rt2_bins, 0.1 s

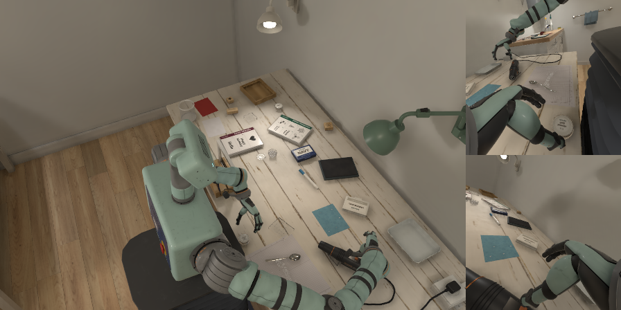R 597 -196 98, -3 42 -91, 83 51 21, 72, tips 13 -3 105, 17 82 105, 4 82 106. L 255 75 72, -44 -31 -84, -64 77 5, 65, tips 13 -1 105, 18 -78 105, 4 -79 105. Base. Camera -72 -748 1462, 23 64 -74, 92 -40 -6

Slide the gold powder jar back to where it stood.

0 128 128 128 128 128 128 25 128 128 128 128 128 128 128 128 128 125 125 125 135 122 127 73 128 125 128 128 130 129 128 130 128 128 128 128
